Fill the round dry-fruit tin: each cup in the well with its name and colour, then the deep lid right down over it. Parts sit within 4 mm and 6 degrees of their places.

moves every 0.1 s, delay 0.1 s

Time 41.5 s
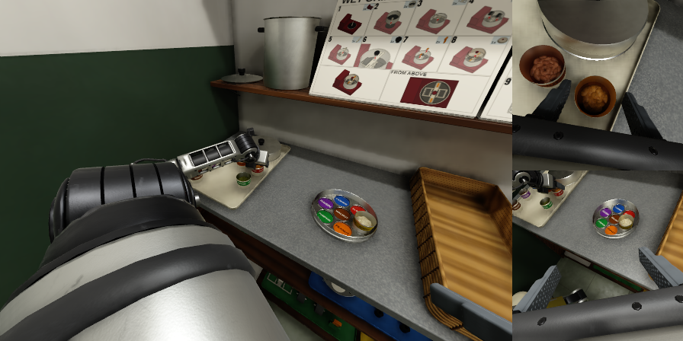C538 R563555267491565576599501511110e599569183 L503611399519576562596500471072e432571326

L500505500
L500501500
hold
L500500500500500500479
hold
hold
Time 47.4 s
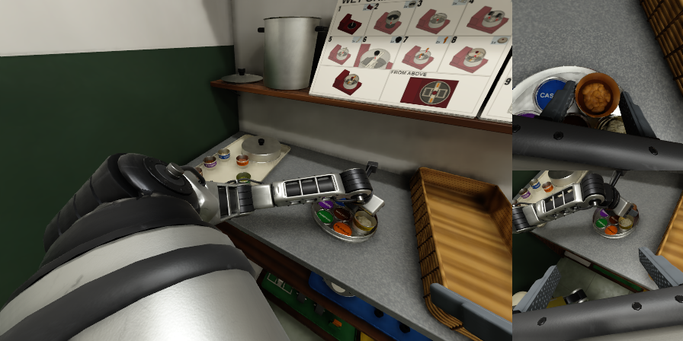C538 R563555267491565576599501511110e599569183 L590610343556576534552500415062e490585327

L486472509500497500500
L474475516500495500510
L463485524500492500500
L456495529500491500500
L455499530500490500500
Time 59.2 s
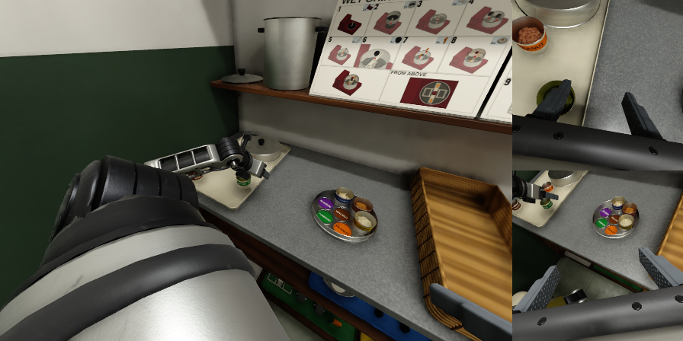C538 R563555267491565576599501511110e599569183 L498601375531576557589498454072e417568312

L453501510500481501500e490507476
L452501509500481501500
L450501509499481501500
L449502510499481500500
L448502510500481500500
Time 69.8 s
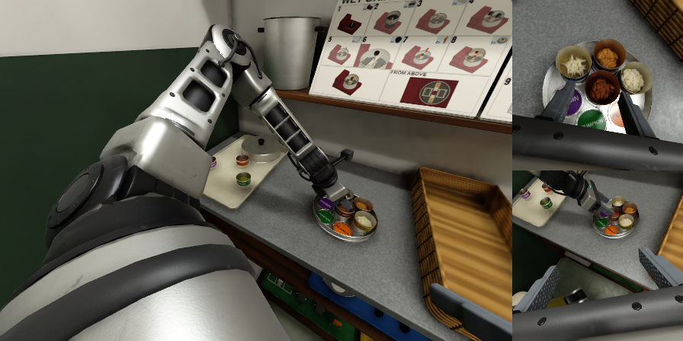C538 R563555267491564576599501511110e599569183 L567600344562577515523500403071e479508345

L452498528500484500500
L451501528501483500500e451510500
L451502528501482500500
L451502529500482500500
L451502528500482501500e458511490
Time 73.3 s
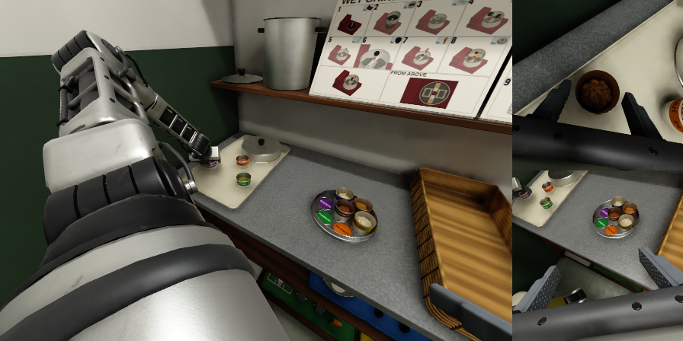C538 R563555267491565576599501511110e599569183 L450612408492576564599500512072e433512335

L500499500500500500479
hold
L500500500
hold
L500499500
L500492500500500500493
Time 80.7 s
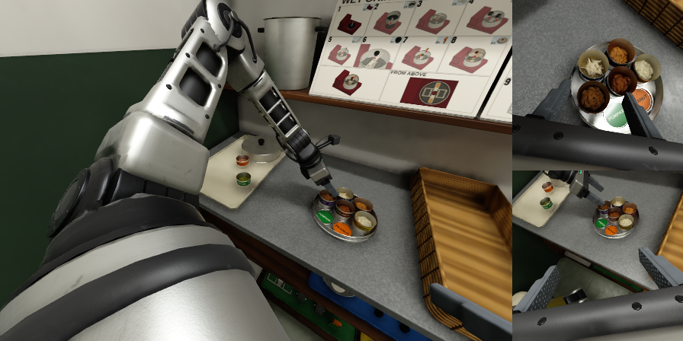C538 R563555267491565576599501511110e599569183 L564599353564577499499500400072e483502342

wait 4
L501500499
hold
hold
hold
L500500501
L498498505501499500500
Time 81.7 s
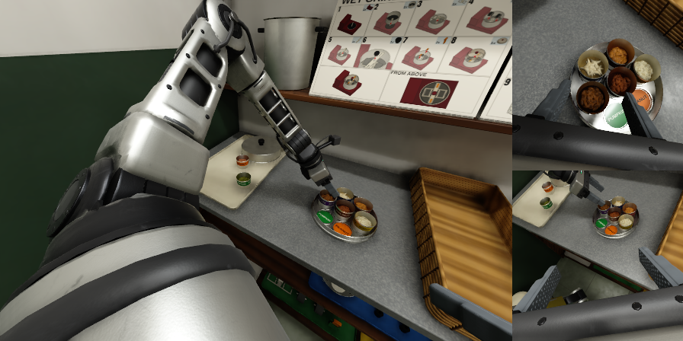C538 R563555267491565576599501511110e599569183 L564599353564576499499500400072e484502342

L496495511502497500500
L493492519504495499500
L489488527505492499500
L484485534505490499500
L481481540506488499500
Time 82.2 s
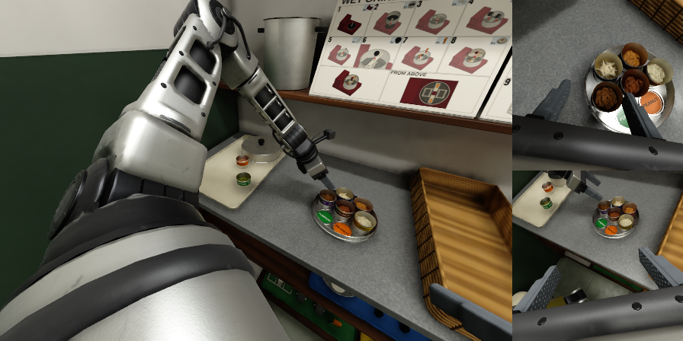C538 R563555267491565576599501511110e599569183 L560594362565576509508506400072e478499341

L476479545507486498500
L470477548508485498500
L464476549508483498500
L459475549507481498500
L454476548506480497500
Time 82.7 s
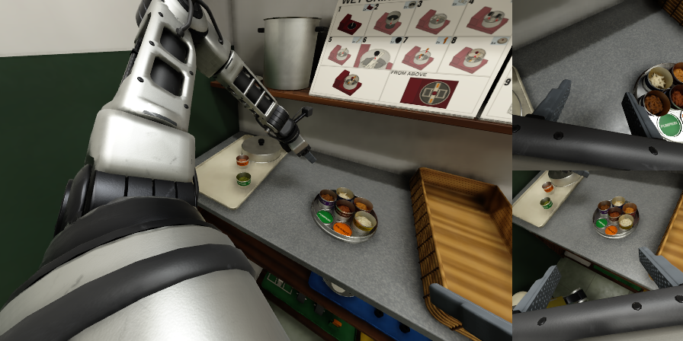C538 R563555267491564576599501511110e599569183 L545582387561570537536518408072e463495339

L449479546506479497500e466501493
L445483541504479497500
L444487536503479496500
L444493530502478496500
L446500525500479496500
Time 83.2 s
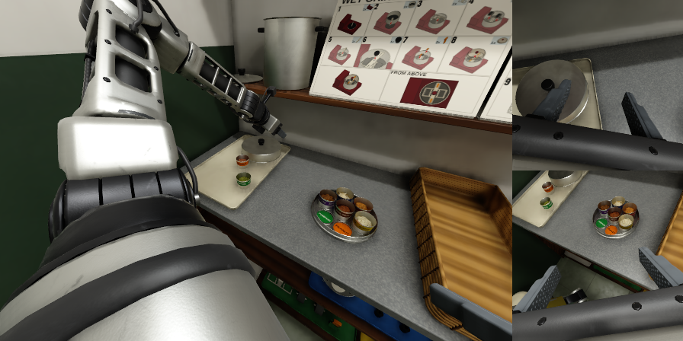C538 R563555267491564576599501511110e599569183 L516573410546563563569520430072e445498335

L449505519498480496500e472518495
L454511514497481496500e473522496
L460517508496483496500e476524497
L466520504496484497500e481524498
L473522501495486497500e485523499
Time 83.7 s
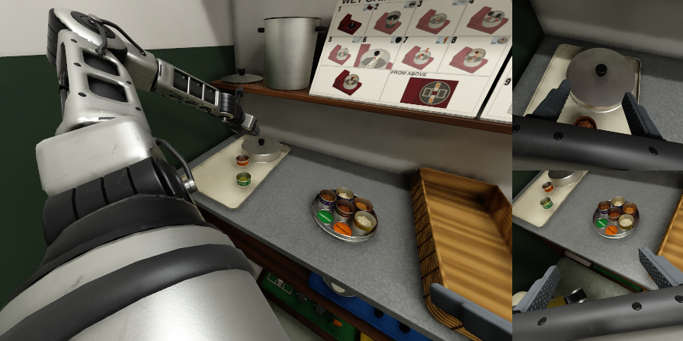C538 R563555267491564576599501511110e599569183 L491578417526564573590511458072e431509333

L481524498494488497500e489524501
L487524496494489498500e492523502
L492523495494491498500e495523503
L496521494494492498500e497521503
L500520494495494499500e501516504
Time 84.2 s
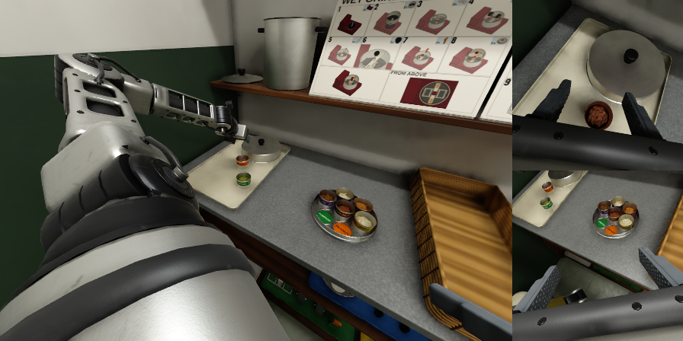C538 R563555267491565576599501511110e599569183 L483592416514571569597502478072e427522333

L503517494495495499500e503515505
L505514494496496500500e502515504
L506511494497497500500e502511503
L505510495497498500500e504508504
L504507497497499500500e502505502
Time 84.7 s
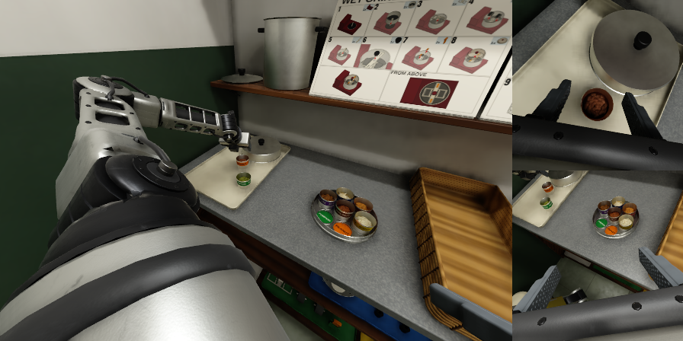C538 R563555267491565576599501511110e599569183 L485599413510575565599501484072e429528335

L503504498498499500500e500505501
L502503498
hold
hold
hold
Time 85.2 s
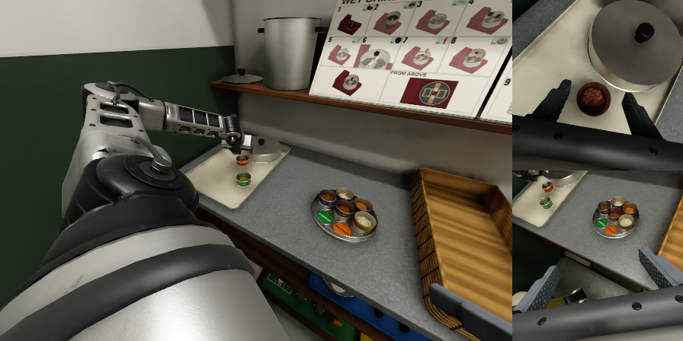C538 R563555267491565576599501511110e599569183 L486601412509577563599500485072e429530336

L500507500500500499500
L500514500
L500520500
L500522500
L500518500
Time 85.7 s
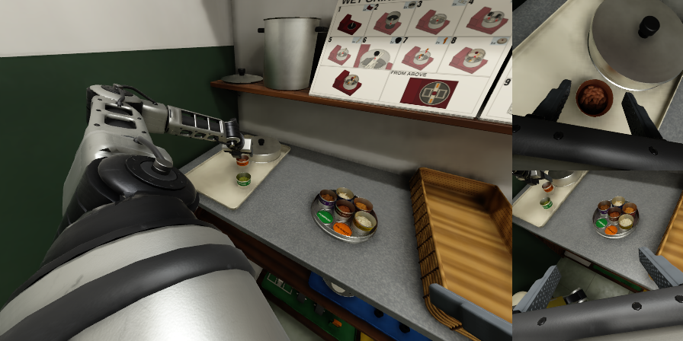C538 R563555267491565576599501511110e599569183 L486607412510577563599500485072e431532337

L500512500
hold
L500502500
hold
L500500500500500500479
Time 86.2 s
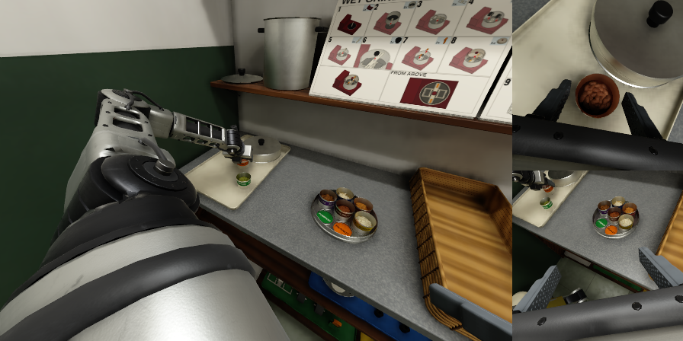C538 R563555267491565576599501511110e599569183 L486612412510577563599500485072e432533338

hold
hold
hold
L500495500
L500487500500500500490
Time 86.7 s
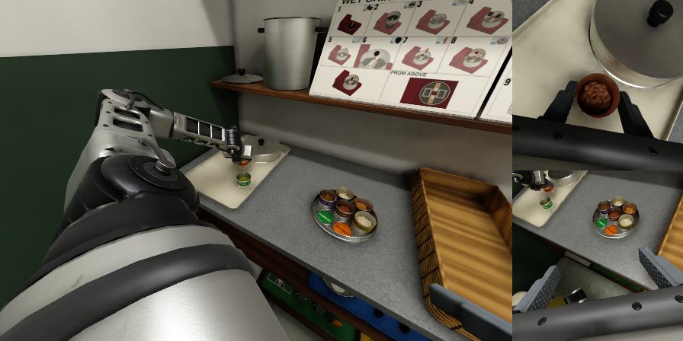C538 R563555267491565576599501511110e599569183 L486610412510577563599500485057e432533338

L504477497500501500500
L509467491500504500500
L519468481500507500500
L530479469500509500500
L538491462500511500500
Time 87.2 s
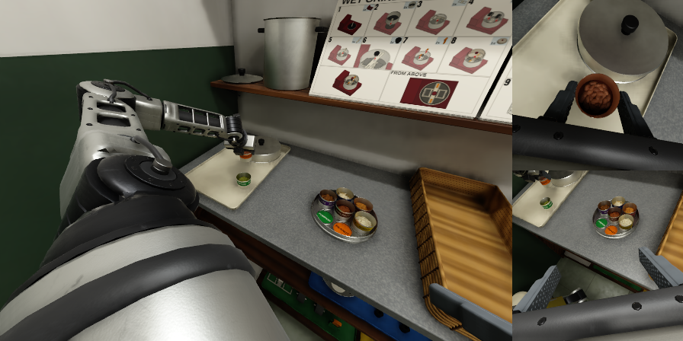C538 R563555267491565576599501511110e599569183 L494597404515577562597500476056e428528335

L541497461500513500500
L541501460499514500500
L541501460499514500500
L541501459500514500500
L541501459500515500500
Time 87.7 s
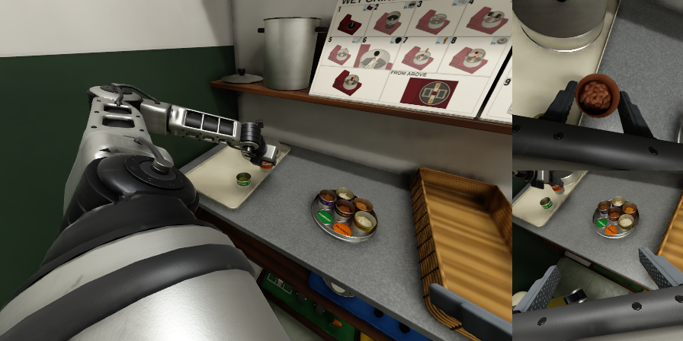C538 R563555267491565576599501511110e599569183 L516597382530577556588500453056e432532338

L541501460500515499500
L540501460500515499500
L540501459500516500500
L540500459500516500500
L540500459500515500500
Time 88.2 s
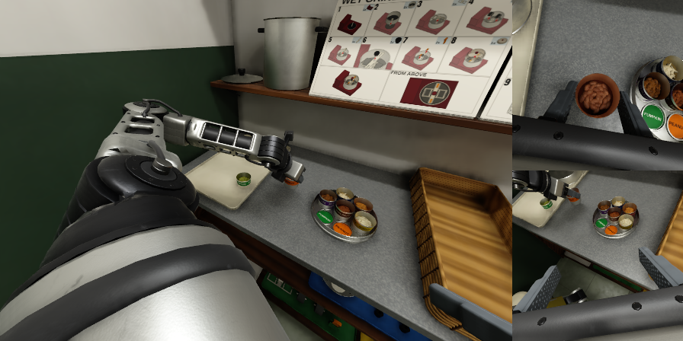C538 R563555267491565576599501511110e599569183 L538597360545577545571500429056e443542343

L540500458500514500500e534521509
L540500458500514500500e536519508
L540500459500514500500e538519506
L538501460499512500500
L536501462499511499500
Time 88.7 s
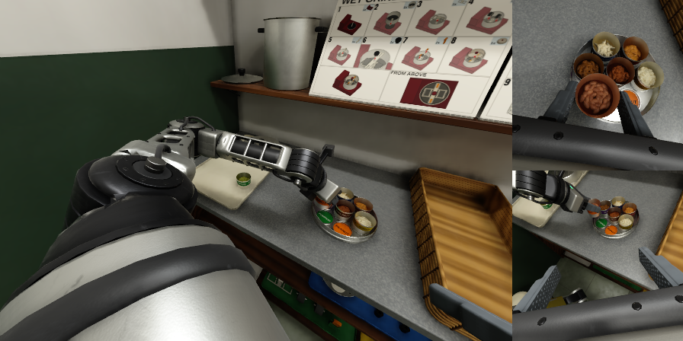C538 R563555267491565576599501511110e599569183 L561597335556577531549499413056e462553347

L531500468500509499500
L522500478500506500500
L512500487500503500500
L504500495
L501499499
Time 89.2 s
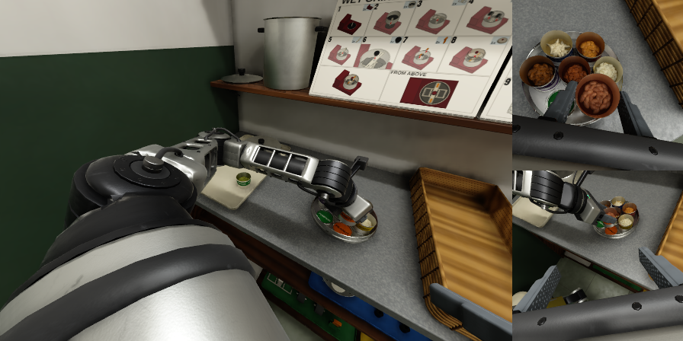C538 R563555267491565576599501511110e599569183 L570597326558577526542499409056e474558346

hold
L500500500
L500503500
L500509500
L500516500
L500524500
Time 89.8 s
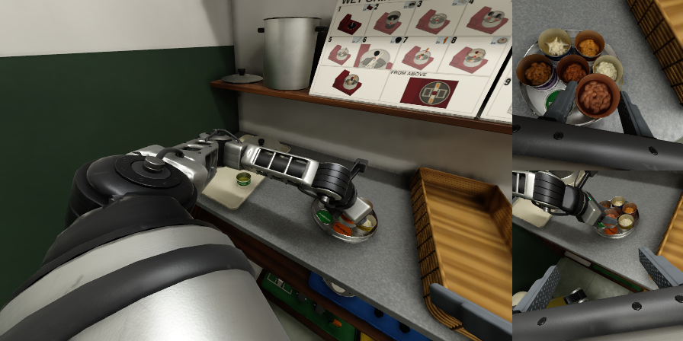C538 R563555267491565576599501511110e599569183 L570601326558577527542499409056e474560345

L500525500
L500520500
L500514500e500502499
L500510500
L500506501
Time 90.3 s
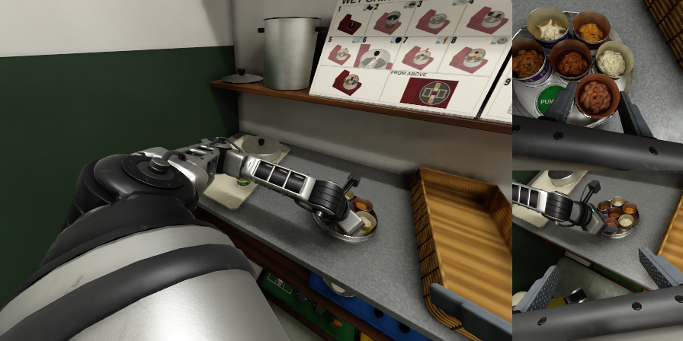C538 R563555267491565576599501511110e599569183 L570611326558577526542499409056e473563344

hold
hold
L500501500500500500510
L500501500500500500505
hold
hold
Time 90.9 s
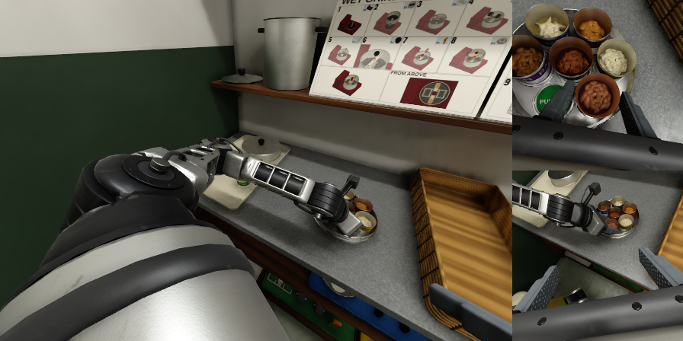C538 R563555267491565576599501511110e599569183 L570612327558577527542499409061e473563344

L500498500
L500491500
L498483501
L489475507500498500500
L479472514500494500511
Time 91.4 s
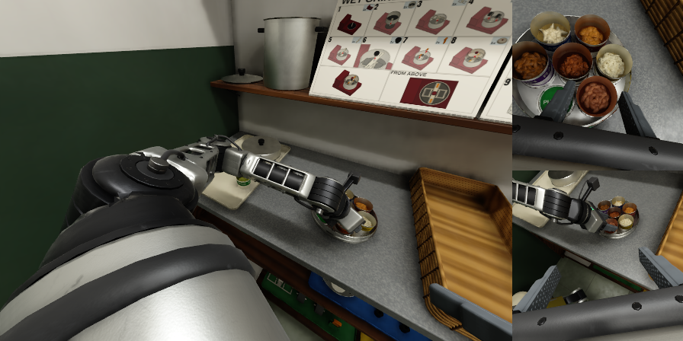C538 R563555267491565576599501511110e599569183 L568605328558577527543499410061e471560345

L466480522500491501500
L457491528499489501500
L453499530499488501500
L452502530500487500500
L452502530500486500500
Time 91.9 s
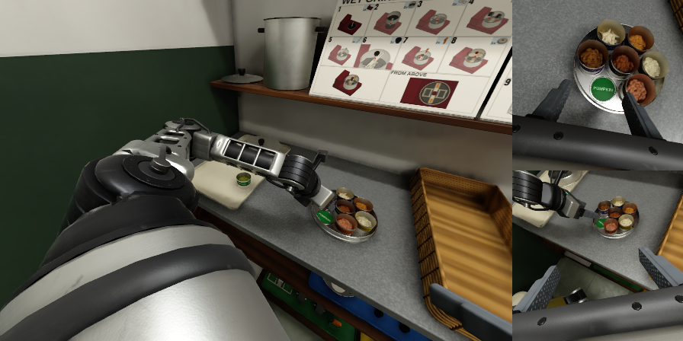C538 R563555267491564576599501511110e599569183 L546600342551578538561499420072e450549345

L452502531499486501500
L452502531499486501500
L452502530500485501500
L451502530500485501500
L451502530500486501500e475472482
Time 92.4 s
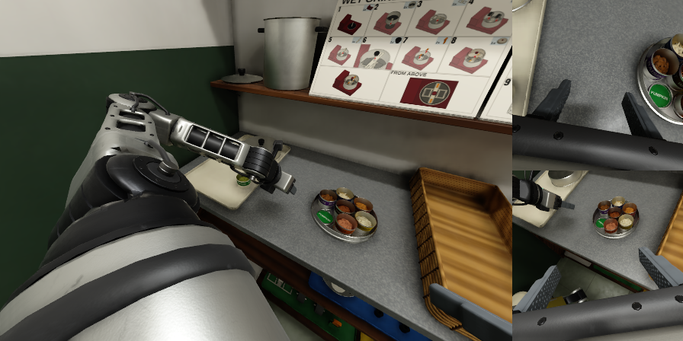C538 R563555267491565576599501511110e599569183 L517601360536579550581499442072e432532338

L452502530500486501500
L453502529499487500500
L454502528499489500500
L457501526500490501500
L468501520500492501500
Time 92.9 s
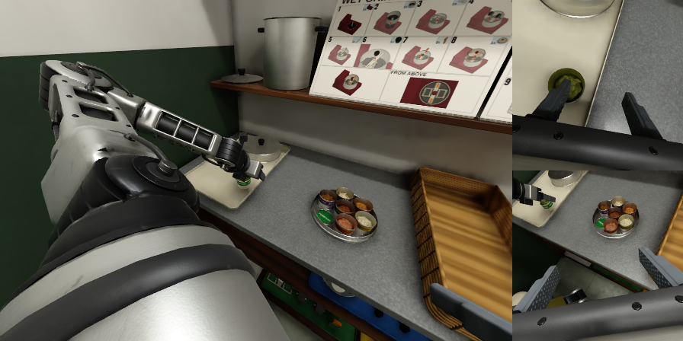C538 R563555267491564576599501511110e599569183 L494602374525579556591499459072e422519328

L479501513
L490501506500498500500
hold
hold
L500500500
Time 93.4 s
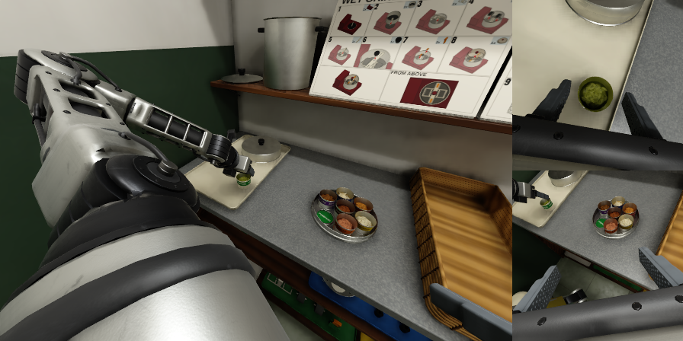C538 R563555267491565576599501511110e599569183 L489602378523579557593499463072e421517326

hold
L500503500
L501509499
L501514499500501500500
L500517499
L500516499
